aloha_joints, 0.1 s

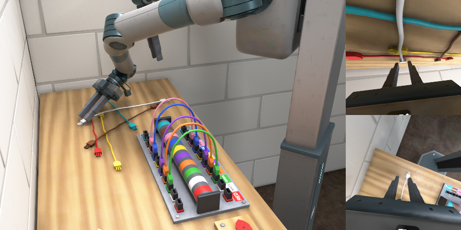R joints 85 21 -97 100 88 -94 17, 553 -95 204, -11 -19 -98, -88 48 0, 32. L joints 72 2 -128 58 59 -95 -31, 684 232 29, 20 81 -55, -97 24 0, 32. Torso joints 891. Base. Camera -293 1152 710, 47 -75 -46, -85 -52 -1
[1.259, 0.032, -2.228, 1.004, 1.026, -1.660, -0.539, 0.25, 1.485, 0.374, -1.689, 1.741, 1.529, -1.647, 0.302, 0.25, 0.891, 0.000, 0.000, 0.000]

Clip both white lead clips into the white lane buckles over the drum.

[1.235, 0.024, -2.225, 0.976, 1.005, -1.649, -0.542, 0.25, 1.485, 0.374, -1.688, 1.741, 1.530, -1.647, 0.301, 0.25, 0.891, 0.000, 0.000, 0.000]
